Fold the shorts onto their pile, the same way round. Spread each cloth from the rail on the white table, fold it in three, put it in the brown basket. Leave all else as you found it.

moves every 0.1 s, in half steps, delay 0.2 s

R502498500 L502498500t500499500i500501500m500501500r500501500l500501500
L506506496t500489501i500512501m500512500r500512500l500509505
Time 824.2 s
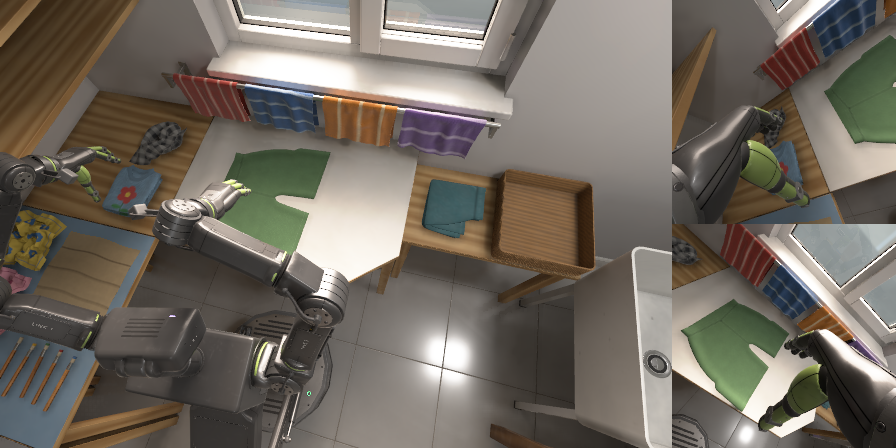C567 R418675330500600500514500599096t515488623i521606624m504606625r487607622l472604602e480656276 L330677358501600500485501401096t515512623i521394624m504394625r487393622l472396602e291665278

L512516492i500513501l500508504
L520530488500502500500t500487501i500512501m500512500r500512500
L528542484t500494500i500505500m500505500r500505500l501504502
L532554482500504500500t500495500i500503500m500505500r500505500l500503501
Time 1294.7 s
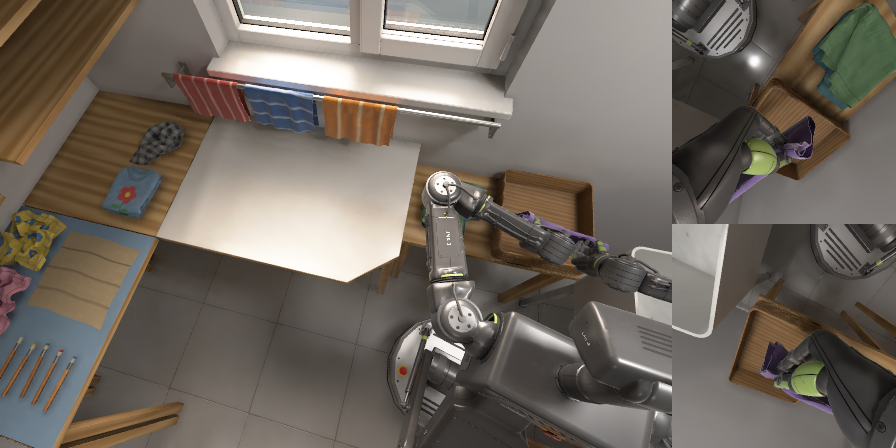C567 R667736326544534583484594470000t514540626i520554627m503551627r487547622l472549609e712694265 L627735347544534583516406530000t510458624i519447626m502448627r487452621l473451609e550693350

hold
hold
hold
hold
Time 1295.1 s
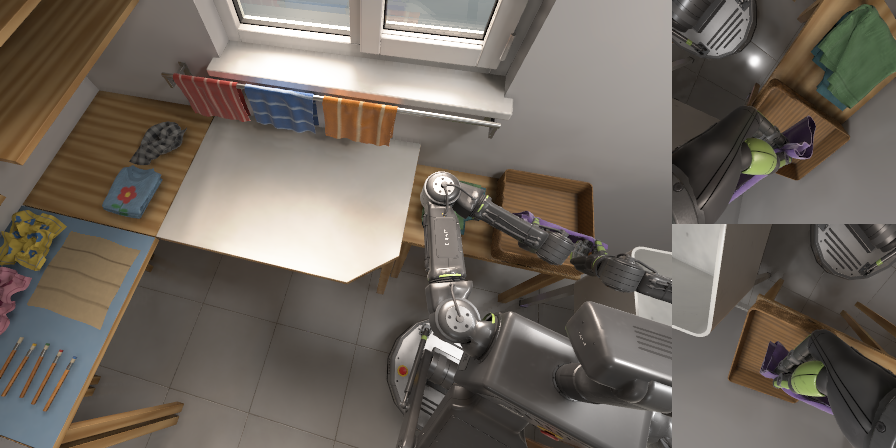C567 R667736326544534583484594470000t514540626i520554627m503551627r487547622l472549609e712694265 L627735347544534583516406530000t510458624i519447626m502448627r487452621l473451609e550693350

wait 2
B504501502
B514503507
B528506514
B538508519
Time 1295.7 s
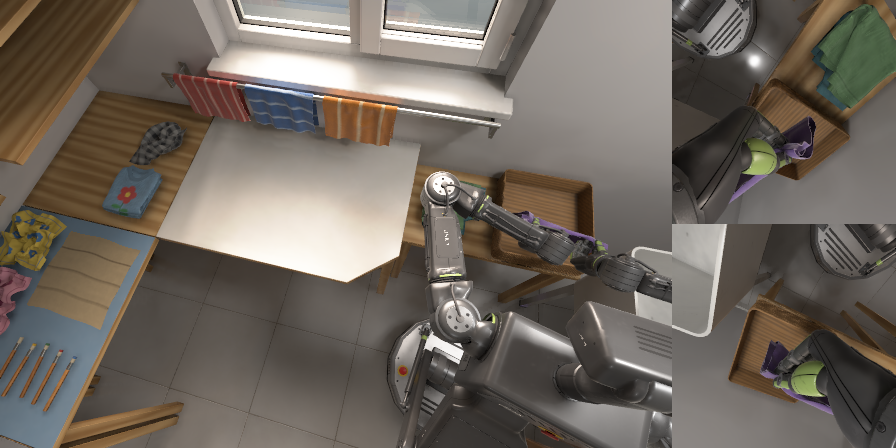C567 R666736327544533583484594471000t514540626i520554627m503551627r487547622l472549609e712694268 L627735348544534583516406530000t510458624i519447626m502448627r487452621l473451609e549693352

B540509521
B534508518
B523505511
hold
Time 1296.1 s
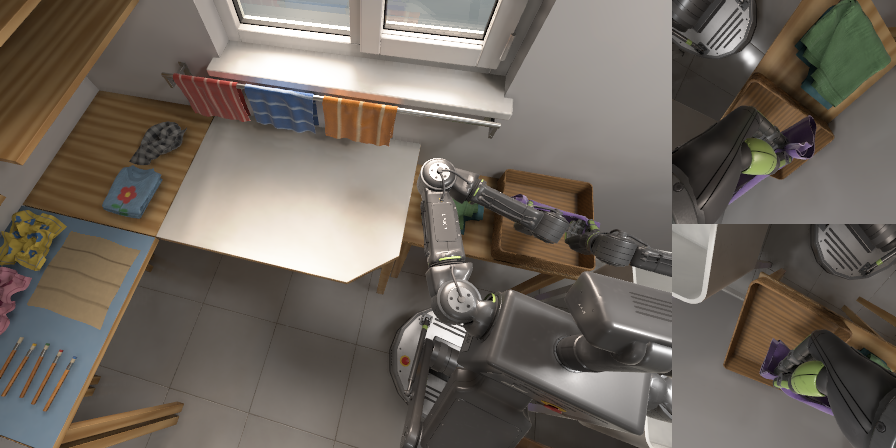C567 R666737349539534585485594469000t514540626i520554627m503551627r487547622l472549609e715694291 L625736367539534586514406531000t510458624i519447626m502448627r487452621l473451609e547693365

hold
hold
hold
hold
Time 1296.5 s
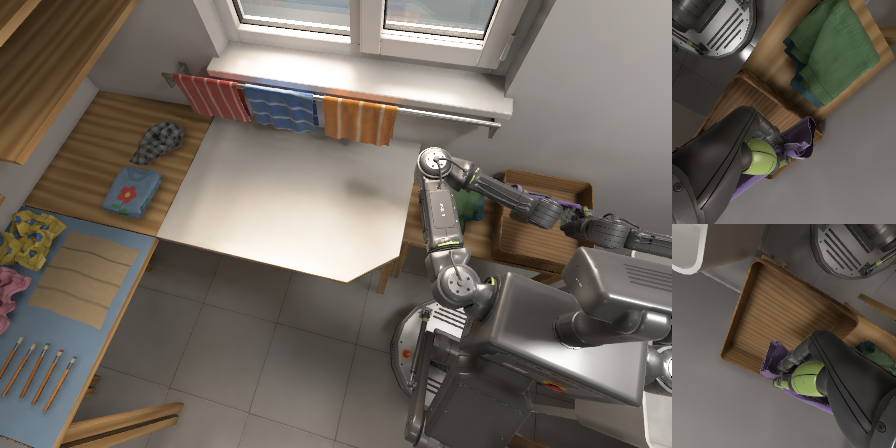C567 R665735351538533586486594470000t514540626i520554627m503551627r487547622l472549609e715694294 L624734369538533586513406531000t510458624i519447626m502448627r487452621l473451609e547693367

hold
hold
hold
hold
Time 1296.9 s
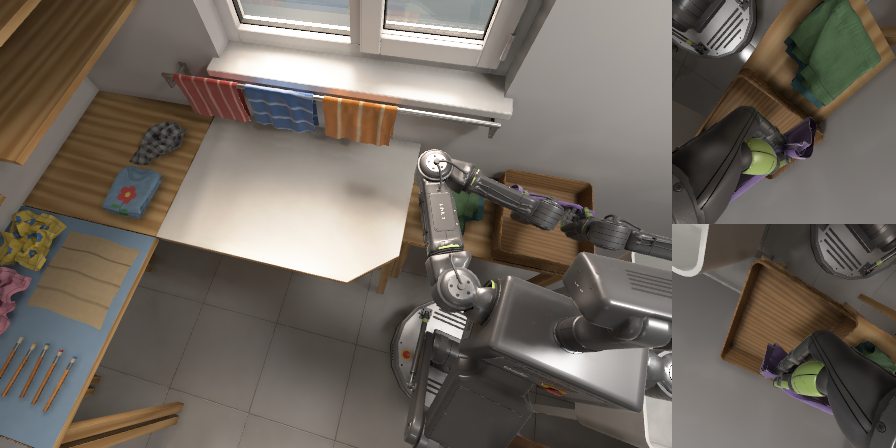C567 R665736352538534586486594469000t514540626i520554627m503551627r487547622l472549609e715694294 L624735370538534586514406531000t510458624i519447626m502448627r487452621l473451609e547693367

hold
hold
R508500506 L507500504
R516502512498498501500 L514502506498498501500
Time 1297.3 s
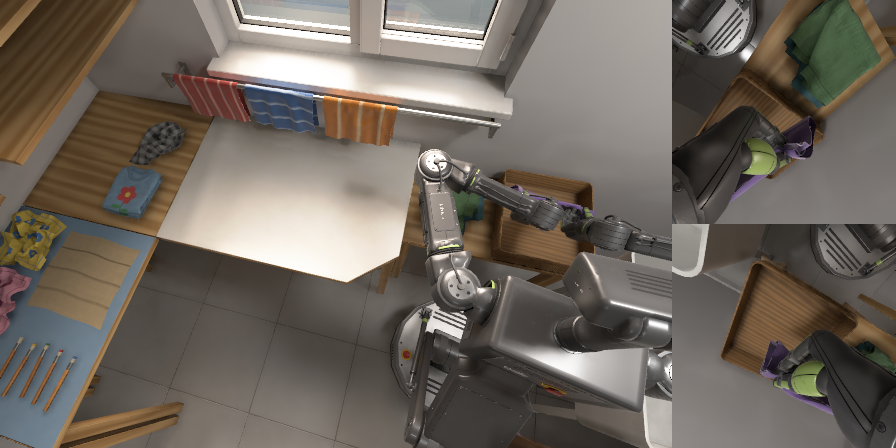C567 R665736352538534586486594469000t514540626i520554627m503551627r487547622l472549609e715694294 L624735370538534586514406531000t510458624i519447626m502448627r487452621l473451609e547693367

R524504518496496501500 L522504511496496501500
R532504525496494501500 L528506517496496501500
R537508529496494501500 L532508520496494501500
R538510531496494501500 L535510522496494501500
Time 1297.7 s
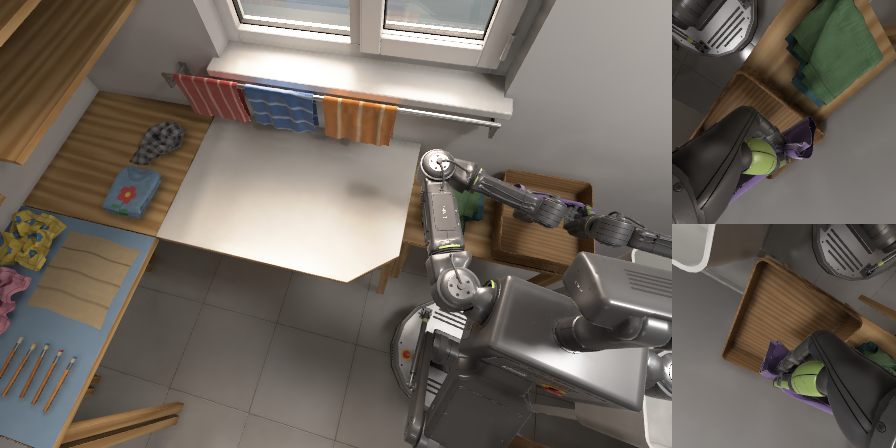C567 R669737356536536586486593467000t514540626i520554627m503551627r487547622l472549609e717695291 L628736373536536586513407533000t510458624i519447626m502448627r487452621l473451609e551694367

R538512531496492501500 L534514524495494504500
R536514532496492501500 L531516523495494504500
R536516532494494502500 L531516523496494501500
R534516532494494502500 L529516523496494501500
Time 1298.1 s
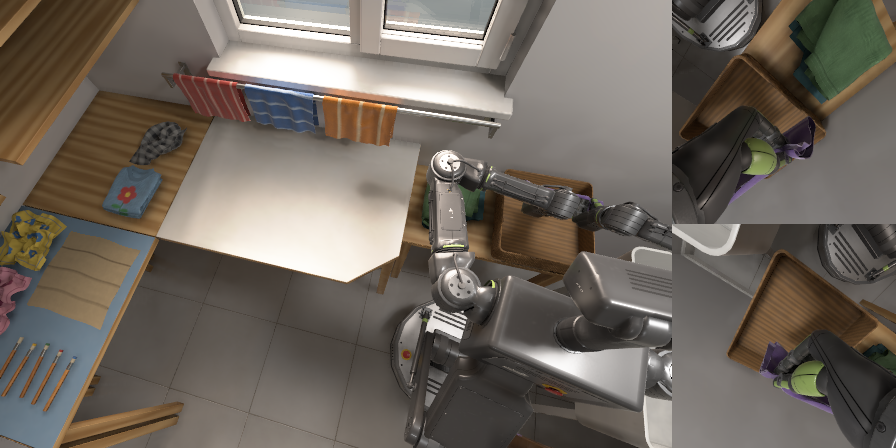C567 R677740363531539587487592463000t514540626i520554627m503551627r487547622l472549609e720696287 L635739378531540586514408537000t510458624i519447626m502448627r487452621l473451609e558696367

R532518533496494501500 L530518525496496501500
R532520533496494501500 L530520525494496502500
R534522534494496502500 L530522527494496502500
R533524537494496502500 L530524527496496499500
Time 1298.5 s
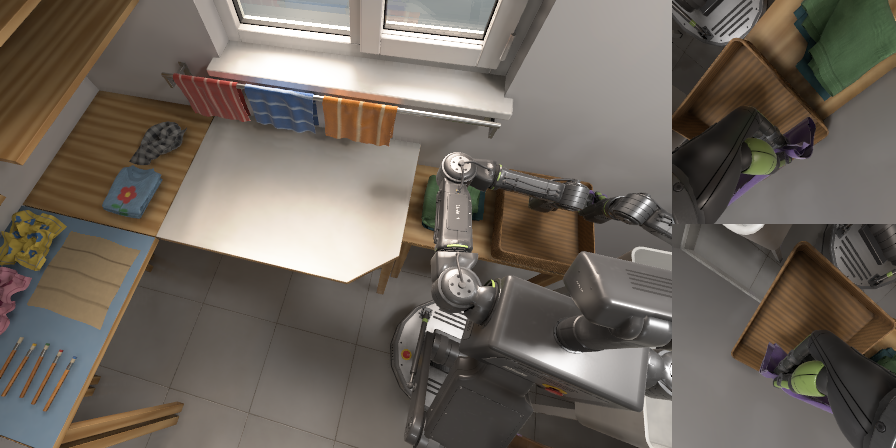C567 R684744370527543586487590459000t514540626i520554627m503551627r487547622l472549609e720698286 L641743383527543586513410541000t510458624i519447626m502448627r487452621l473451609e563697367

R530528535494496502500 L528528526496496499500
R527530532496496501500 L523530525494496502500
R522532527496494501500 L518532522494496502500
R515534523494494502500 L514534519494496502500
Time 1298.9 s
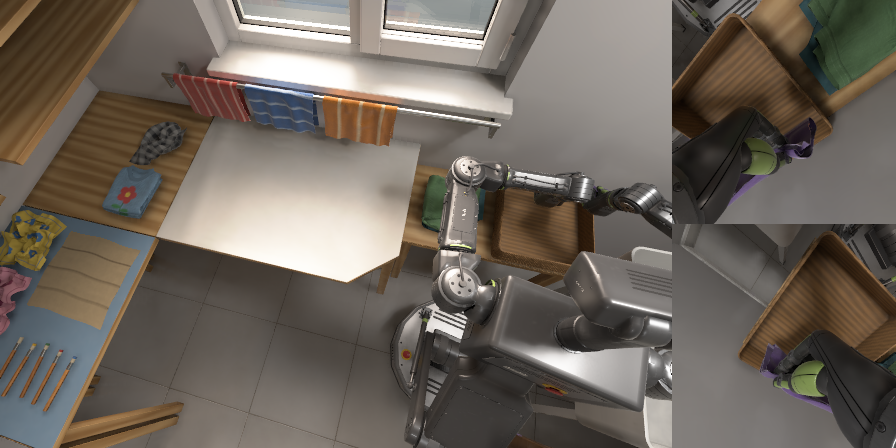C567 R692751379523548585488588454000t514540626i520554627m503551627r487547622l472549609e719702289 L649750390523547585512412546000t510458624i519447626m502448627r487452621l473451609e572702365

R509538518494498502500 L506540515494498502500
R504540514496500501500 L501542512496500501500
R501542510496500501500 L501542510496500499500
R500538508496500499500 L500538506496500499500
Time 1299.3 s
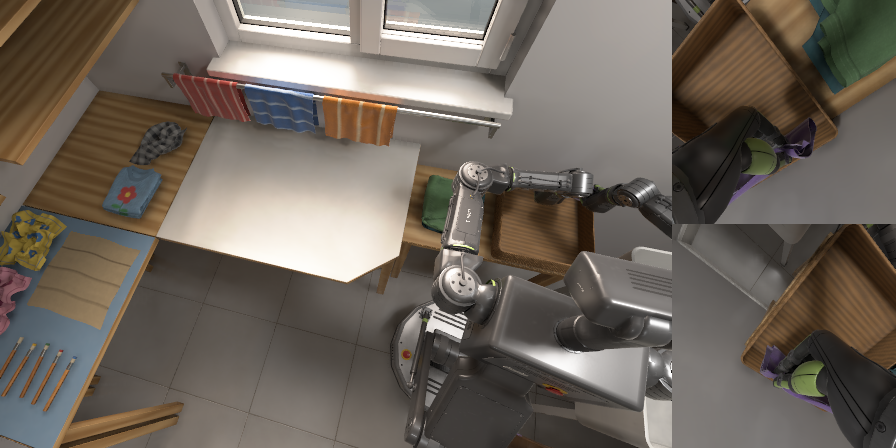C567 R695760384520551583488586450000t514540626i520554627m503551627r487547622l472549609e716706292 L652759394520551583513414550000t510458624i519447626m502448627r487452621l473451609e575707364

R499532502496500499500e489506513 L499532502496500501500
R500522500e494502508 L499522502
R500508500498500501500e495508504 L498510501
Re496508501 L498502499
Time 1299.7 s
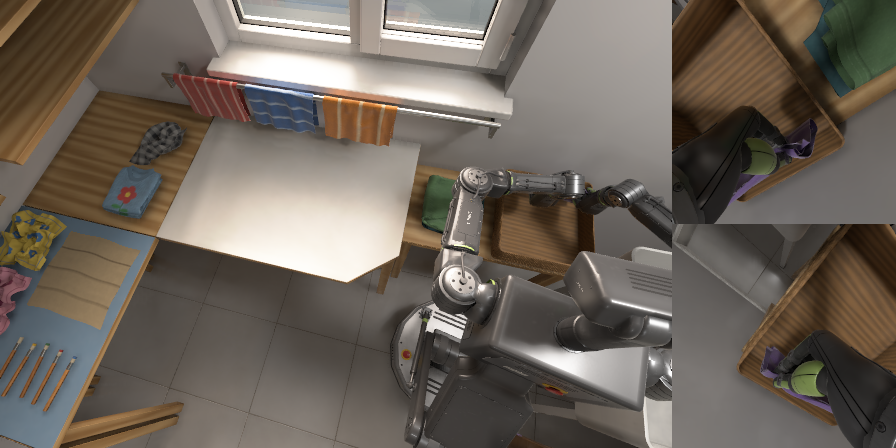C567 R695769385520554582488584448000t514540626i520554627m503551627r487547622l472549609e714708294 L652768396520554582513416552000t510458624i519447626m502448627r487452621l473451609e576711363

hold
L498498499498500501500
hold
hold
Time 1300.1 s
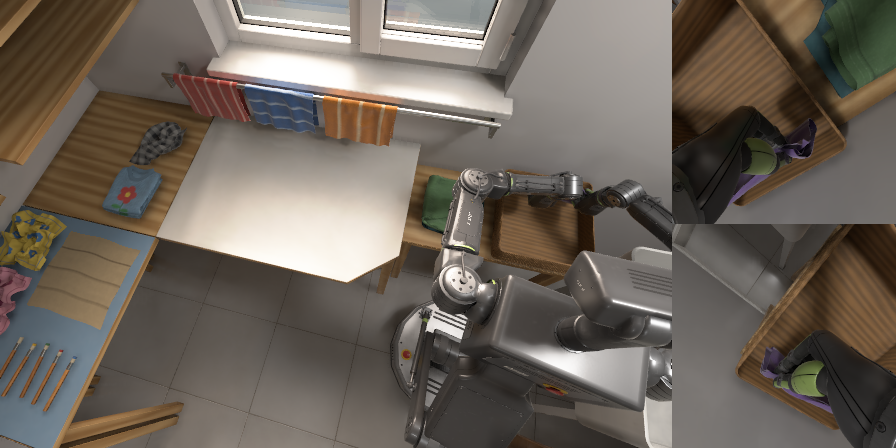C567 R696770385520555581487584447000t514540626i520554627m503551627r487547622l472549609e714709294 L652769396520554582513416553000t510458624i519447626m502448627r487452621l473451609e577711363

hold
hold
hold
L498496499
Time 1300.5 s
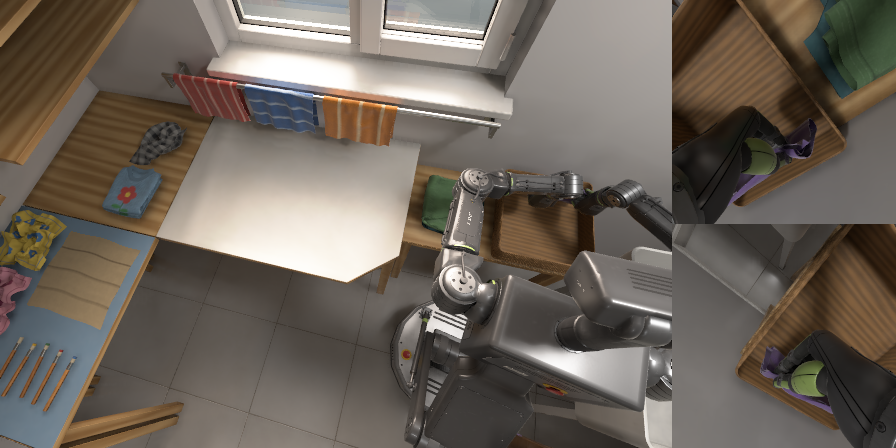C567 R695770385520555581487584447000t514540626i520554627m503551627r487547622l472549609e714709294 L652769396520555581514416553000t510458624i519447626m502448627r487452621l473451609e577711363

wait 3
R497500497 L498500499
R496504495 L495504497
R496508495498500501500 L495508495498500499500
R496508495 L496508495
R496506495498500501500 L496508495498500501500
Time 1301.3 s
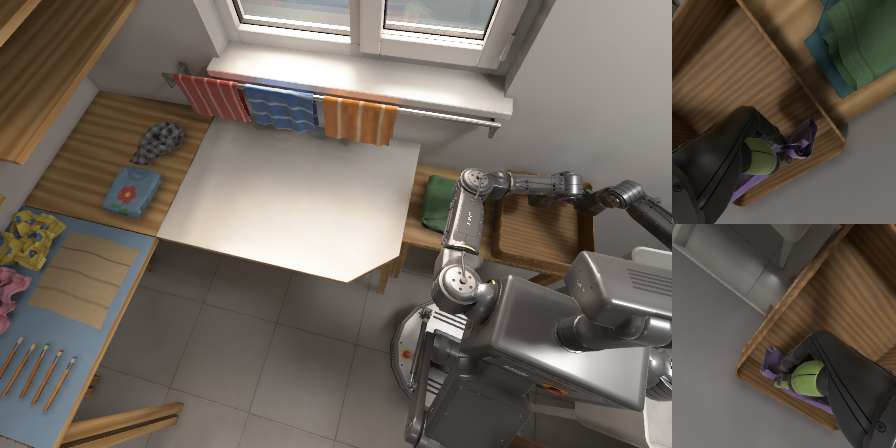C567 R695770385520555581487584447000t514540626i520554627m503551627r487547622l472549609e714709294 L652769396520555581513416553000t510458624i519447626m502448627r487452621l473451609e576711363

R498506494498502501500 L496508493498500501500
R498508494498502501500 L496508493
R496508495498500501500 L496508495498500501500
R496506493498500501500 L495508495
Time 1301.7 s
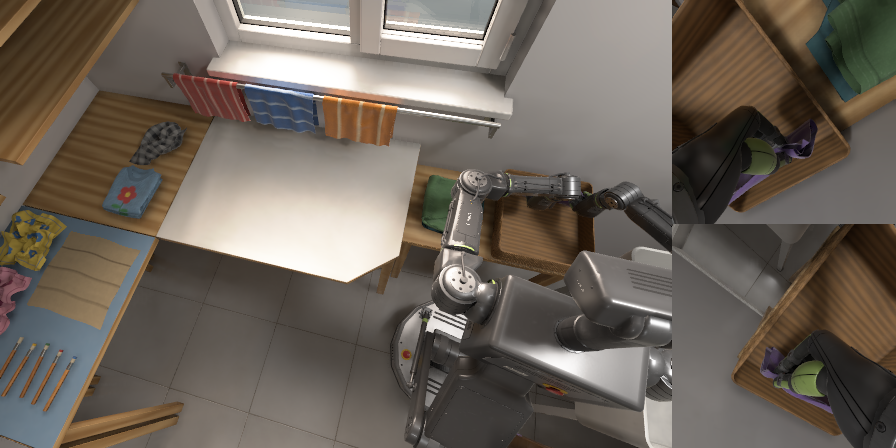C567 R695773384520556580486583445000t514540626i520554627m503551627r487547622l472549609e714710294 L652772394520556580513417555000t510458624i519447626m502448627r487452621l473451609e576712363

R498506492498500501500 L496506493498500499500
R498506492498500501500 L496506493498500499500
R498506492498500501500 L496506493498500501500
R496508493498500501500 L496506493498500501500
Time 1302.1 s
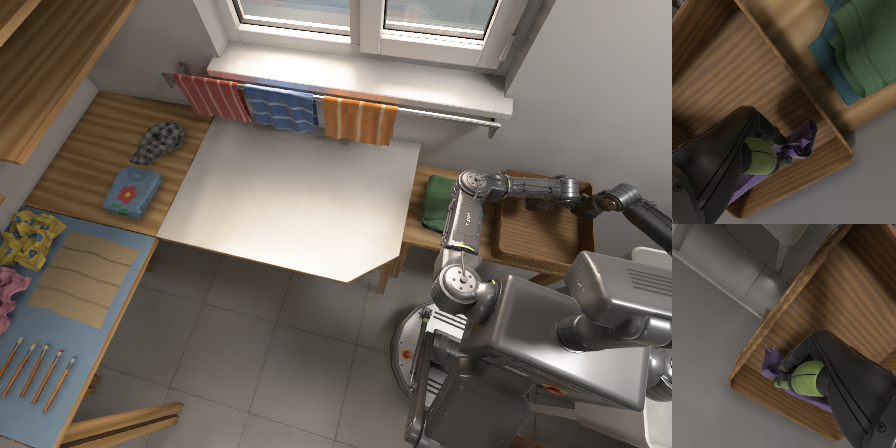C567 R695775383519557579486582444000t514540626i520554627m503551627r487547622l472549609e714711294 L651774393520558579513418556000t510458624i519447626m502448627r487452621l473451609e576714362

R496508493496500501500 L496506493496500501500
R495506491 L496506493
R497504490498500501500 L495506491498500501500
R497504490498500501500 L495506489498500501500
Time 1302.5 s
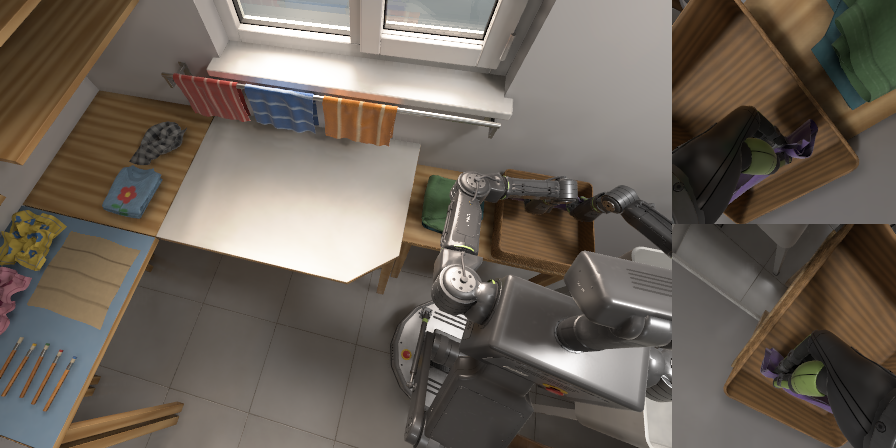C567 R694777381519559578486581443000t514540626i520554627m503551627r487547622l472549609e714712293 L651776392519559578514419557000t510458624i519447626m502448627r487452621l473451609e576714362

R495504491498500501500 L495504491496500499500
R497504490496500499500 L495504491
R497504490 L495504491498500501500
R496504493498500501500 L495504491498500501500
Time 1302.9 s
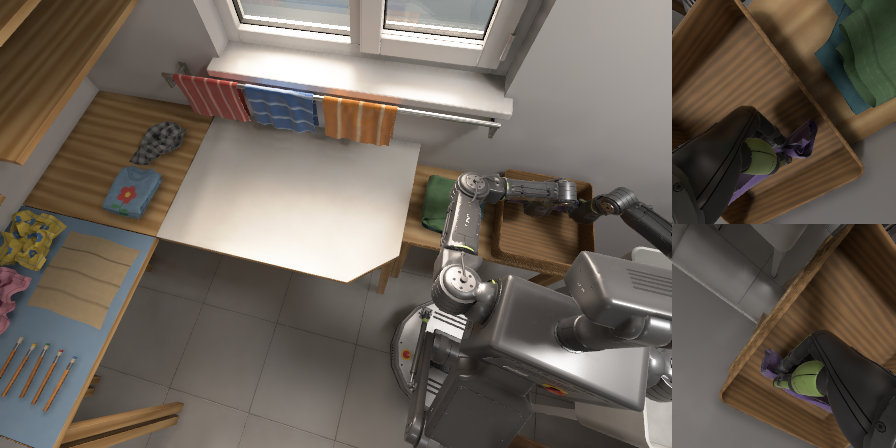C567 R694778380519560577485580441000t514540626i520554627m503551627r487547622l472549609e714712293 L650777390519561577514421559000t510458624i519447626m502448627r487452621l473451609e575715362

R497504490 L495504491496500501500
R497504490496502501500 L495504491
R497504490 L495504491498500501500
R497504490498500501500 L495504491498500501500
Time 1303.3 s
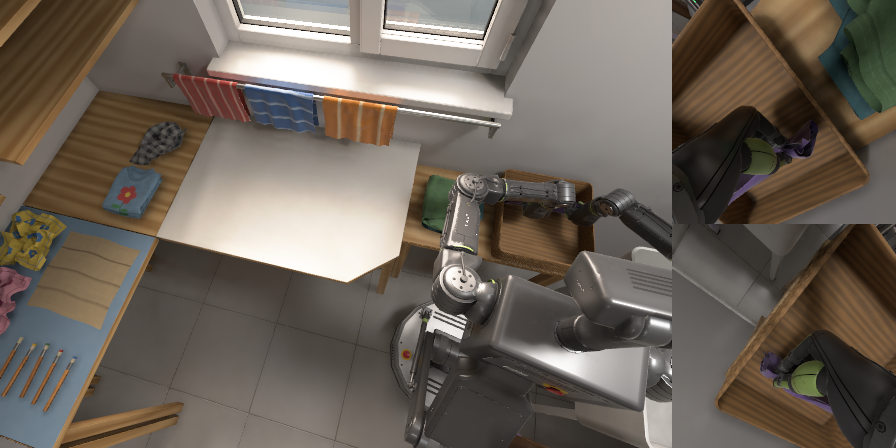C567 R693780377519562576485578440000t514540626i520554627m503551627r487547622l472549609e714713292 L650779388519563575515422561000t510458624i519447626m502448627r487452621l473451609e575716362

R497504488498500501500 L495504491498500501500
R497504488496500501500 L495504489496500501500
R495504491 L495504489
R496504493498500501500 L495504491
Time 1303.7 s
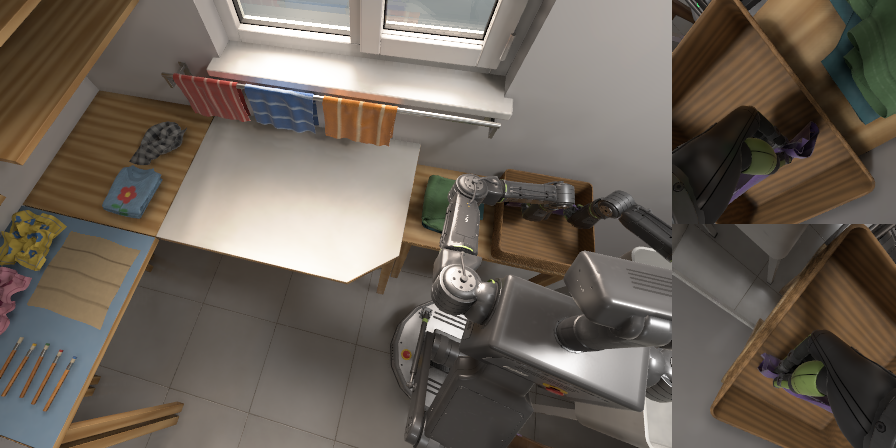C567 R693781375518564575484577438000t514540626i520554627m503551627r487547622l472549609e715713292 L649780386519564574515423562000t510458624i519447626m502448627r487452621l473451609e575717362

R497504490498500501500 L495504491498500501500
R497504490496500501500 L495504491496500501500
R497504490 L497504490
R495504491498500501500 L495504491498498499500
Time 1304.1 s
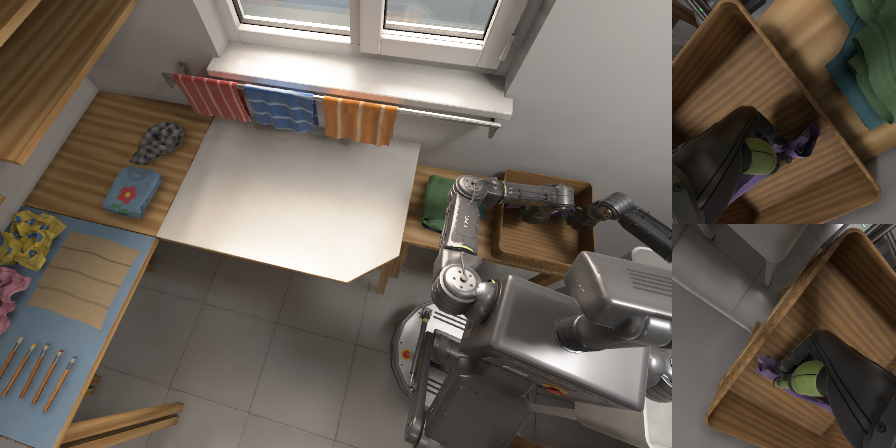C567 R692783374518566573484575436000t514540626i520554627m503551627r487547622l472549609e715714291 L649782384518566573516425564000t510458624i519447626m502448627r487452621l473451609e575718362

R495504491498500501500 L495504491496500499500
R496504493498500501500 L495506491
R498504492496500499500 L496506493498500501500
R497506490 L496506493498500501500
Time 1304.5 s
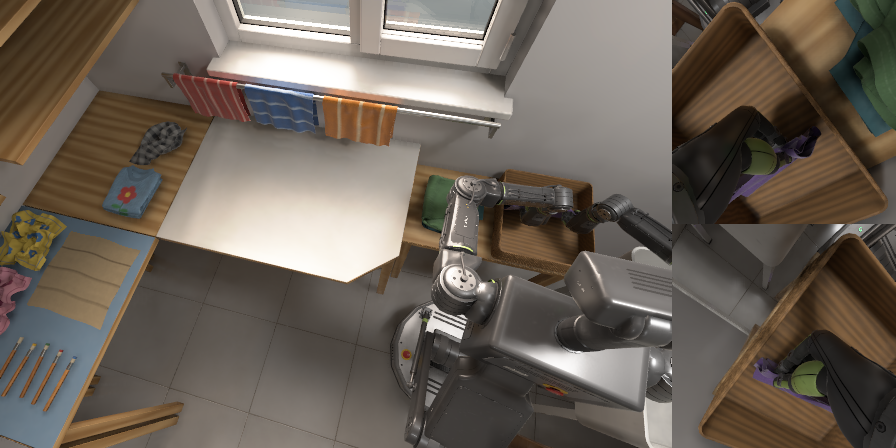C567 R692785372517567572483574435000t514540626i520554627m503551627r487547622l472549609e715714291 L648783382518568571516426566000t510458624i519447626m502448627r487452621l473451609e574719361

R495506491498500501500e501496502 L495506491496500501500e504498501
R497506490498500501500 L497506490
R498504492498500501500 L497504490498500501500
R496504493496500501500 L495504491498500501500
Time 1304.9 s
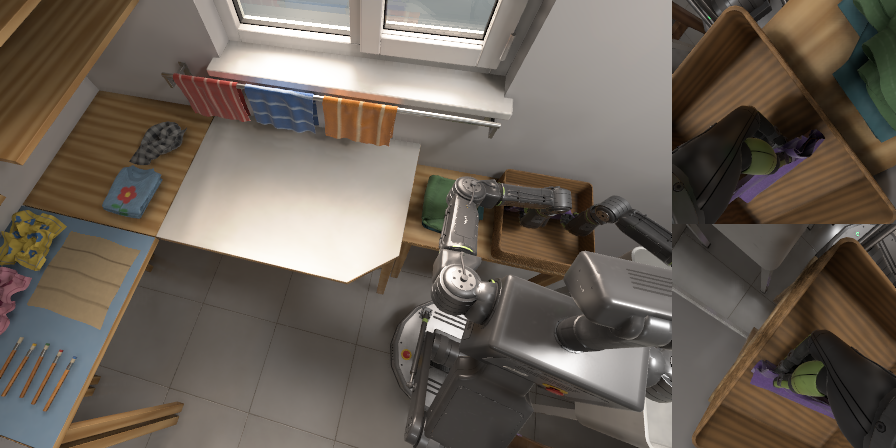C567 R691787370517569570483573433000t514540626i520554627m503551627r487547622l472549609e715714291 L648785381518569570516428567000t510458624i519447626m502448627r487452621l473451609e575719361

R496506493 L496506493498500501500
R496506493498500501500 L496506493496500501500
R497506490498500501500 L495506491
R497504490496500501500 L495506491498500499500
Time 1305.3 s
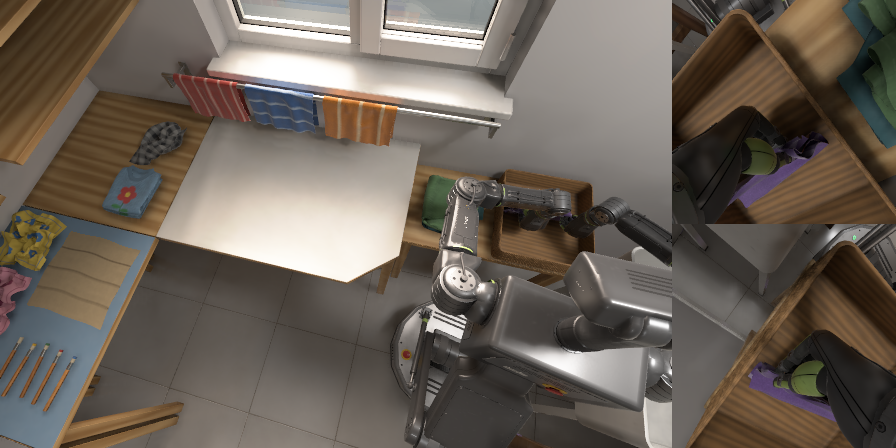C567 R691788368517570569483571432000t514540626i520554627m503551627r487547622l472549609e715715291 L648787379517570569517429568000t510458624i519447626m502448627r487452621l473451609e575720361

R498504492 L496506493498500499500
R496506493498500501500 L496504493498500501500
R496508493498500501500 L496504493498500501500
R498506492498500501500 L496506493496500501500
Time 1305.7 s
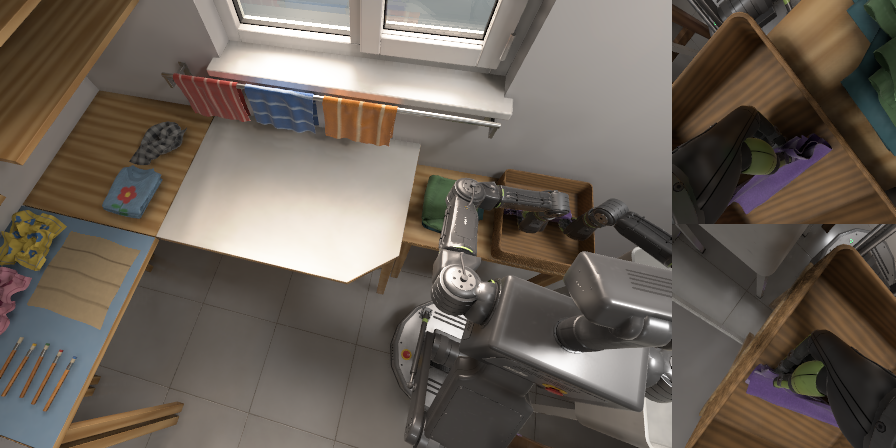C567 R691790367516572568483570430000t514540626i520554627m503551627r487547622l472549609e715715291 L647789377517572568517430570000t510458624i519447626m502448627r487452621l473451609e574721361

R498506492496500501500 L496506493
R497506490 L498506492498500501500
R496506493 L497508490498500501500
R496504495498500501500 L496506493
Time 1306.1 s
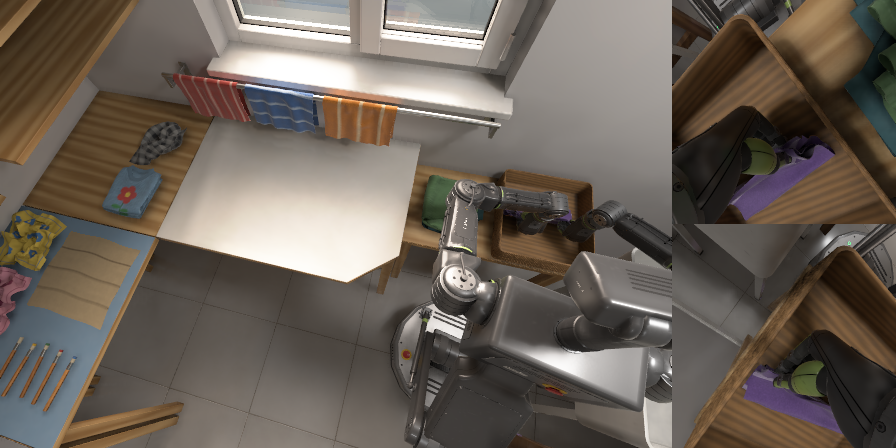C567 R690792365516574566482568429000t514540626i520554627m503551627r487547622l472549609e715716290 L647791376517573566517432571000t510458624i519447626m502448627r487452621l473451609e575722361

L497502497498500501500
hold
R499498498
hold
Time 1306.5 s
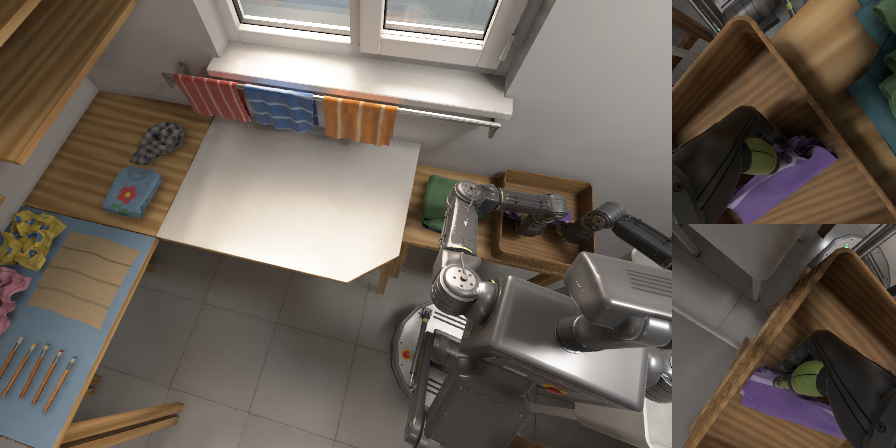C567 R690793364515574565482567428000t514540626i520554627m503551627r487547622l472549609e715717290 L647792375516574565518433572000t510458624i519447626m502448627r487452621l473451609e575723360

L497498497
R498498494498500499500 L496498495
R497500490 L496500493498500499500
R495500491498500501500 L495500491496500499500
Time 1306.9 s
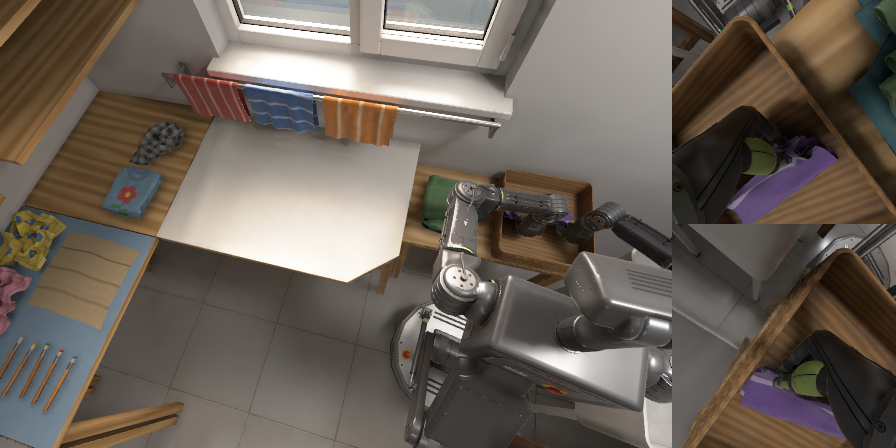C567 R690793364516575565482567427000t514540626i520554627m503551627r487547622l472549609e715717290 L647792374516574565518433572000t510458624i519447626m502448627r487452621l473451609e575723360

R497500488496502501500 L495500489496498501500
R497500488496502501500 L495500489496498501500
R497500488496500499500 L497500488496500501500
R497500488496500499500 L495500489496500501500
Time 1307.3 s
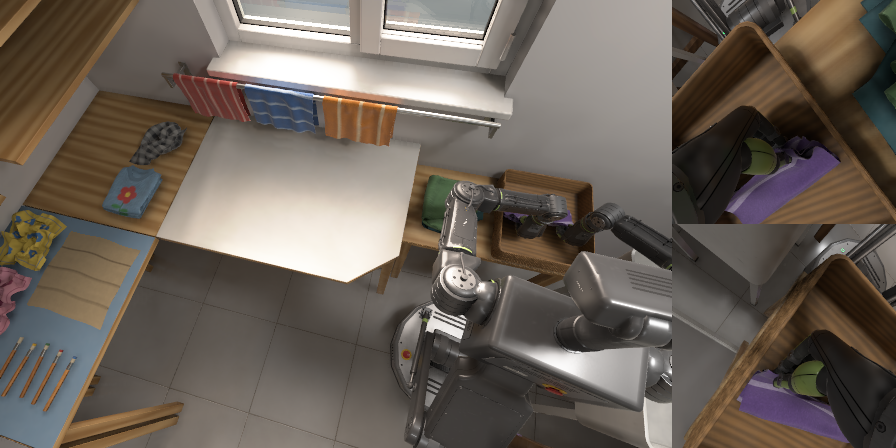C567 R689794362516576563481565426000t514540626i520554627m503551627r487547622l472549609e715717290 L646793372516576563517435574000t510458624i519447626m502448627r487452621l473451609e574724360

R497500490496500501500 L495500489496500501500
R497500488496500501500 L495500489496500501500
R497500488496500501500 L495500489496500501500
R497502488496500501500 L495500489496500501500
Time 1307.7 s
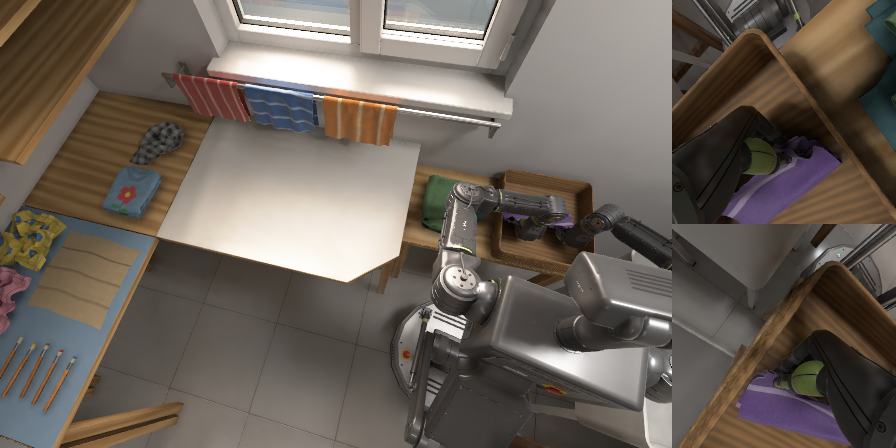C567 R689794359515578561481562424000t514540626i520554627m503551627r487547622l472549609e715717289 L645793370515578560518438576000t510458624i519447626m502448627r487452621l473451609e574724360

R497500490496500501500 L495500491
R498500492 L496500493498500501500
hold
hold
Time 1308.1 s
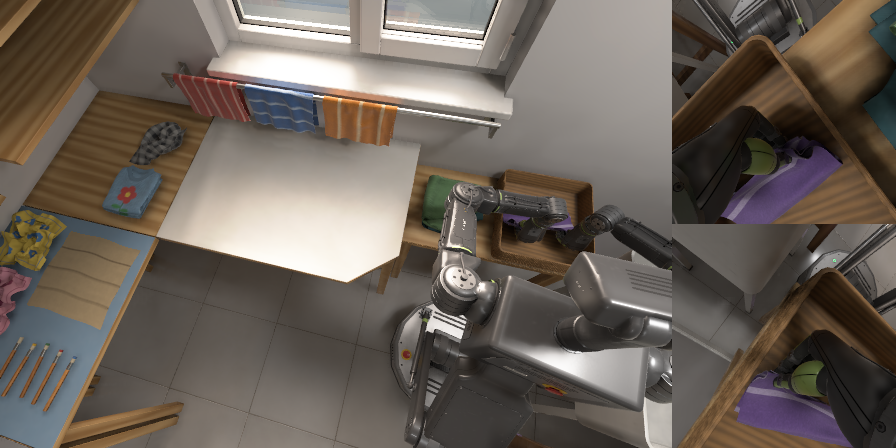C567 R689795357514580559481560423000t514540626i520554627m503551627r487547622l472549609e716717289 L645794368514580559519439577000t510458624i519447626m502448627r487452621l473451609e574724360

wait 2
Ri499479491 Lt507473488
R499494498t503522491i500487495m501496496r499505500l499505501 Lt506482493i501510496m502505496r500496501l499495501
Rt501501497i501506500m501509499r500511500l499512501 Lt505502498i502495499m501493497r500488501l498489501
R498494501t500487498i500513499m501517500r499519500l500518500 L499496498t505515500i502485500m501486498r500485500l499482501
Rt500484498i499516499m501515499r500514500 L499494498t504519500i501485499m502485499r500484499l501483500
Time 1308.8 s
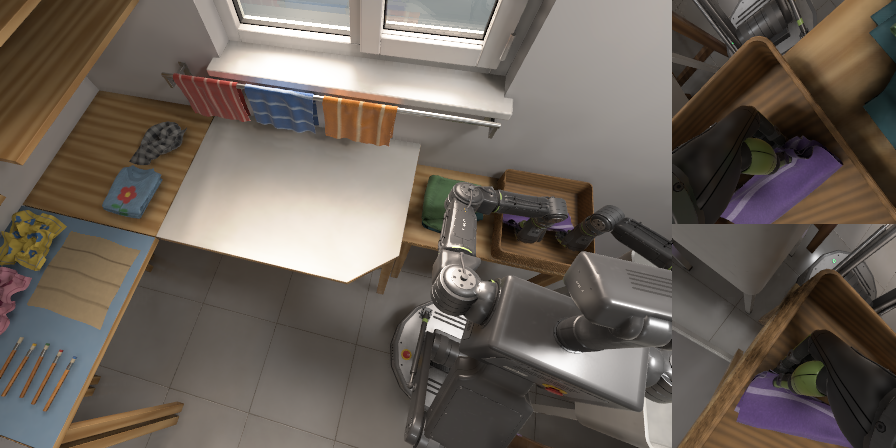C567 R689795357514580559481560423000t515540626i522555627m503554626r487552622l471554610e716717289 L645794368514580558519440578000t511458624i520446626m502445627r487448622l472446610e574725360

R498494499t500483500i499512499m500511499r501510499l501507499 Li500488499l502493499
R498494499498498499500t500493500i500504499m500503499r501505500l501505499 L498496499498500501500t500507500i500496499m501496500l501495499
R497494497496500499500 L497496497496500501500t500501500
R496496493494500502500i500499500l500503500 L496496495496500499500i500501501m500501500
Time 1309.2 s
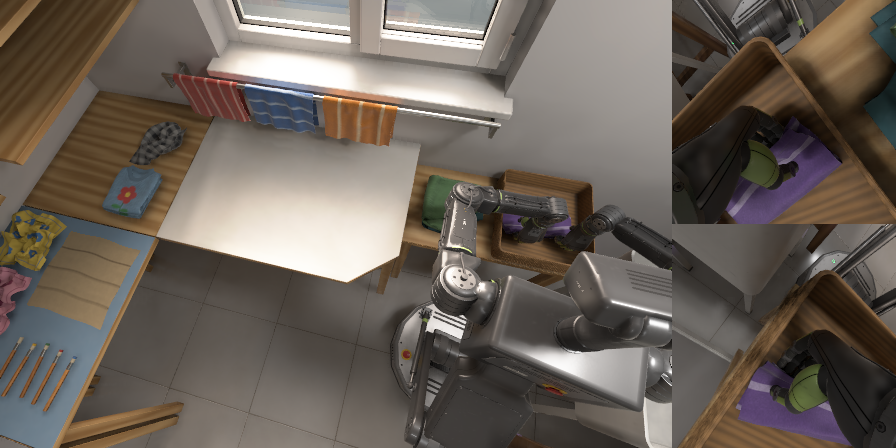C567 R689794357514580558481560422030t515524624i521570625m504569625r488567621l472568609e716717289 L645793368514580558519440578030t515475624i521431625m504431625r487432621l473432609e574724360

R495498491r500501500 L495496491496500499500
R496498486494500502500 L494496485494500502500i500501500
R495498483492500502500 L495496483492500502500
R495496483490500503500 L495498483490500503500
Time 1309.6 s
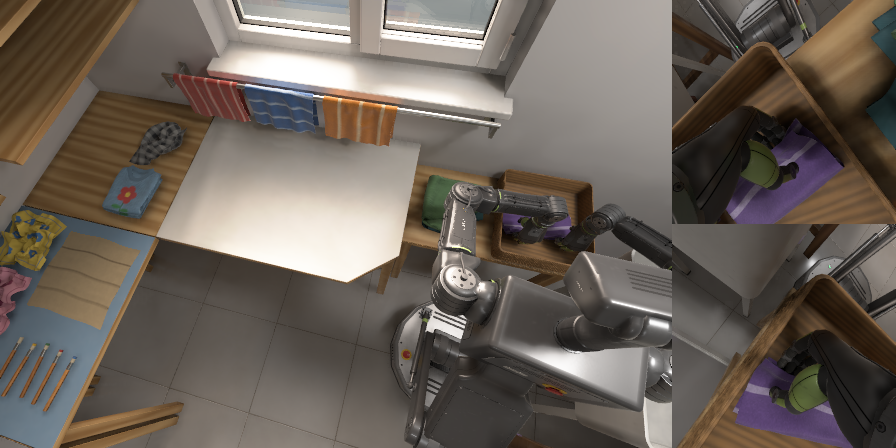C567 R688794355513583555481556420029t515525624i521569625m504569625r488569622l472571609e716717289 L644793366514582555519443580028t515475624i521432626m504431625r487432621l472429609e574725360

R493496481490500503500 L495498481490500503500
R493496483492500500500 L495496481490500503500
R493496483492500500500 L493494483492500502500
R494494485492500502500 L494494485494500502500
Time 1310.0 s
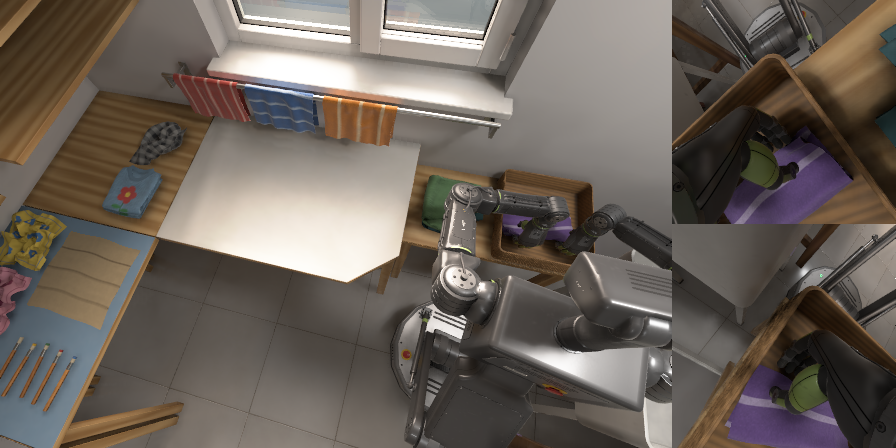C567 R687794351512586549480550416029t515525624i521569625m504569625r488569622l472571609e716717289 L644793362512587549520450584028t515475624i521432625m504432625r487432621l472429609e574725360

R495492489 L495494489496500501500
R498494494498500501500
hold
R498498499
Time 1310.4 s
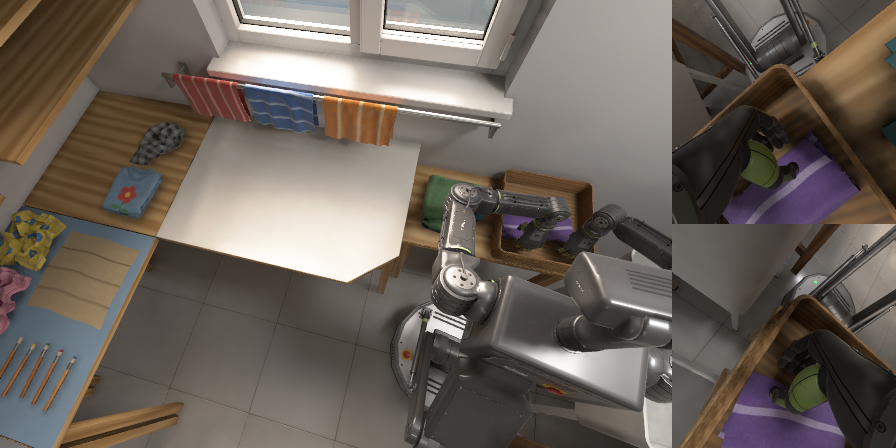C567 R687793349511588546479547414029t515525624i521569625m504569625r488569622l472571609e716716288 L643792359511588546521453586028t515475624i521432625m504432625r487432621l472429609e573726360

hold
R498496499t500493500i500507500m500507500r500507500l500507500 L499496498t500506500i500493500m500494500r500493500l500493500
R498484501502500499500t500485500i500516500m500516500r500516500l501513500 L500484500t500516500i500484500m500484500r500483500l500484500
R499470504504500499500r500513500 L499470504502500499500r501486500
R500456506506500498500r500509500 L500456506506500498500r500491500
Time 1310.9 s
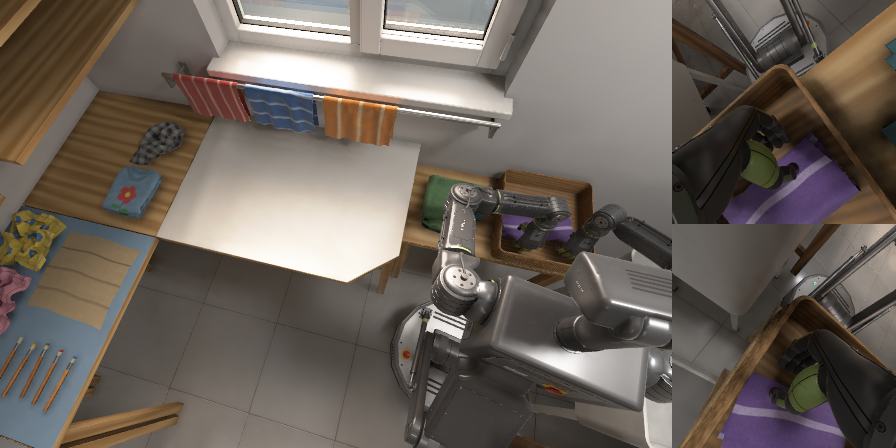C567 R686793349511588546480547414036t515522624i521572625m504572625r488573622l472574609e716716289 L643792359511588546521453586034t515478624i521428625m504428626r487428621l472425609e574726360

R500444508506502498500t500496500l500504500e508472498 L500446508508500498500r500497500
R499438511510502497500l499504500e509468495 L499438511510500497500
R499438511514500496500e511468493 L499438513514500496500
R496442509519502495500l500501500 L500442515519500495500
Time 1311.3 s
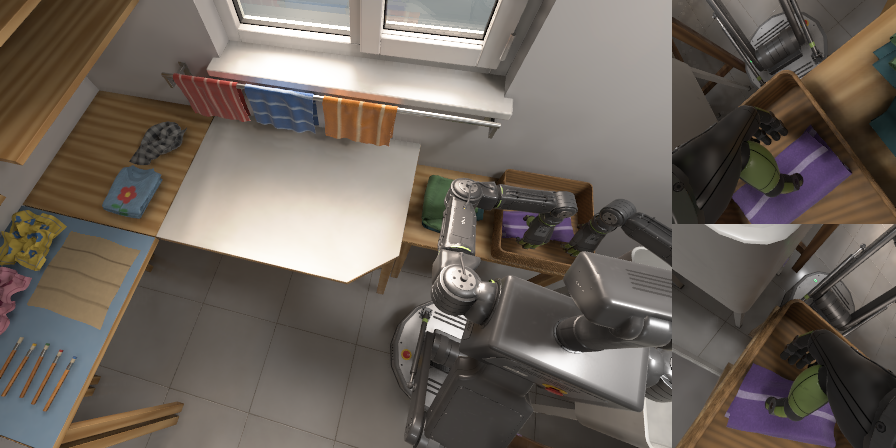C567 R687781351513585551480552417060t515509624i521584625m504585625r488585622l473586609e718710287 L643780361513585550520448583060t515491624i521416625m504416626r487415622l472413609e573719362

R496444509523502494500 L497446513523502494500
R495448512525502493500 L495450514525502493500e492462510
R493452512525502493500 L494452516525502493500
R493456512525502493500 L494456516525502493500
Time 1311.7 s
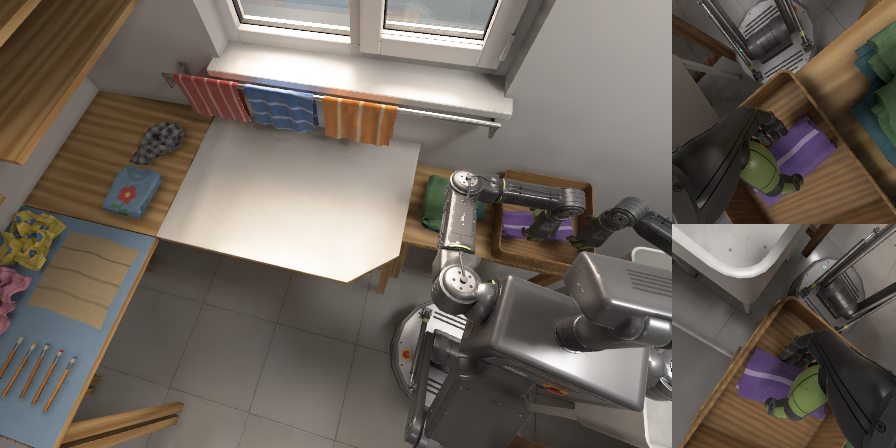C567 R687768354517575564481566428060t515509624i521584625m504585625r488585622l473587609e721705284 L643768365517575564518434573060t515491624i521416625m504416625r487415622l472413609e571711364

R493456512525504493500 L493458519525504493500
R491458511525504493500 L493460519525504493500
R489458511525504491500 L490460517525504491500
R489460511525504491500 L488460518525504491500
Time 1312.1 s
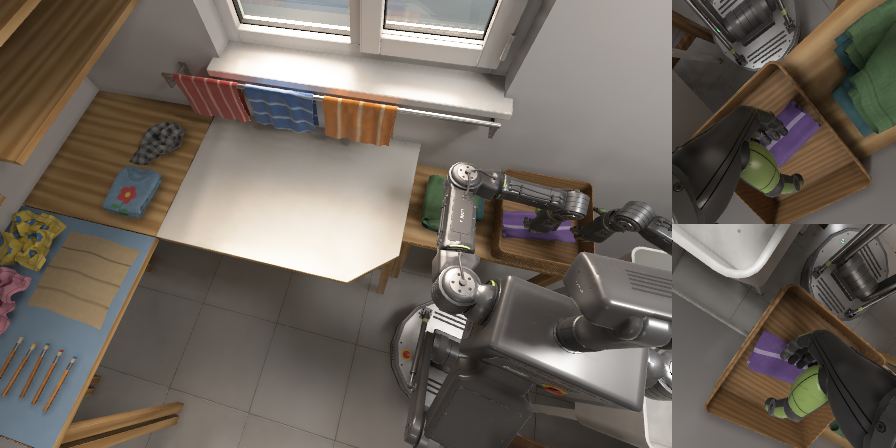C567 R685759357522560576484580442060t515509624i521584625m504585625r488585622l473587609e723703282 L643758370522561576516420558060t515491624i521416625m504416625r487415622l472413609e568705366

R487462512525504491500 L487462520525504491500
R485462512525504491500 L485462521525504491500
R483464513525504491500 L484464519525506491500
R482464511525504491500 L482464519525506491500
